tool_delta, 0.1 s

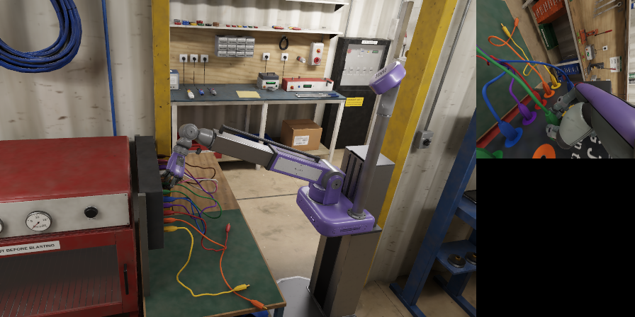R -230 767 1247, -55 83 3, 26 21 -94, 15, tips 14 31 122, 26 60 122, 8 62 123, -8 29 64, -17 31 56. Base. Camera 1157, 3 45 89, 100 -8 0

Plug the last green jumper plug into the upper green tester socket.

R500499500500500500501t501501500i499501500m500501500r499500500l499500500
